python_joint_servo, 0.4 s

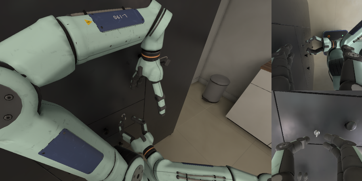R joints -11 99 58 125 147 58 -6, 200 437 116, 0 100 0, -100 0 0, 44, tips 0 -34 177, 15 32 178, -15 33 178. L joints 25 -29 14 116 -47 107 43, 260 368 334, 0 0 -100, 0 -100 0, 152, tips 0 92 177, 15 -91 178, -15 -91 178. Torso joints 306. Camera 15 71 701, 40 64 -66, 84 -54 0
right.servo_j([-0.186, 1.730, 1.004, 2.184, 2.562, 1.019, -0.101])
right.gripper.move(0.044)
right.move_thumb(0.000, -0.034, 0.177)
right.move_index(0.015, 0.032, 0.178)
right.move_middle(-0.015, 0.033, 0.178)
left.servo_j([0.443, -0.509, 0.238, 2.021, -0.817, 1.863, 0.747])
left.gripper.move(0.152)
left.move_thumb(0.000, 0.092, 0.177)
left.move_index(0.015, -0.091, 0.178)
left.move_middle(-0.015, -0.091, 0.178)
torso.move(0.306)

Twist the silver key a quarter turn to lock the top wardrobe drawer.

right.servo_j([-0.192, 1.734, 1.005, 2.175, 2.560, 1.018, -0.101])
right.gripper.move(0.037)
right.move_thumb(0.000, -0.029, 0.177)
right.move_index(0.015, 0.027, 0.178)
right.move_middle(-0.015, 0.029, 0.178)
